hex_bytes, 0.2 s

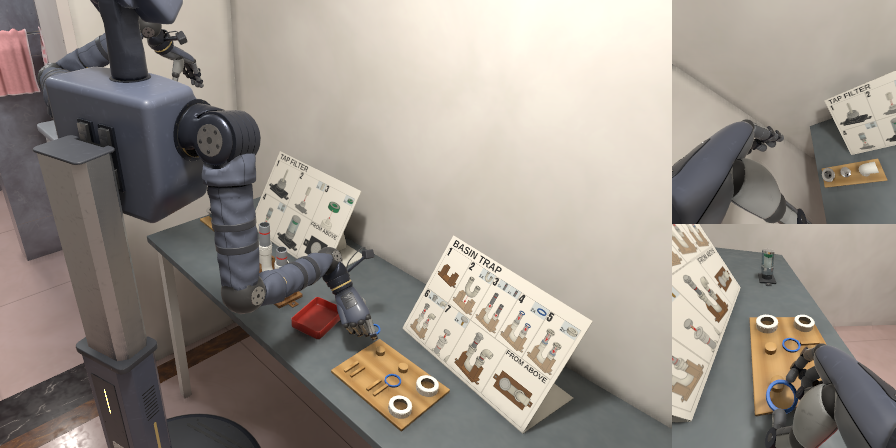R 127 944 1079, 44 89 10, 22 0 -98, 22, tips 17 21 107, 17 72 108, 7 44 68, -10 41 60, -21 40 54. L -439 456 1598, 0 100 0, -48 0 -88, 96, tips 15 12 123, 21 -106 124, 4 -106 125, -13 -107 122, -28 -104 102. Base. Camera 1001, 2 50 87, 100 -3 0

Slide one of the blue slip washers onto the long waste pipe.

7DB71777C8DC80865ACCC800800800800800800800800800800800800800800800800800800800800800000800800800800800800800800800800800800800800800800800800
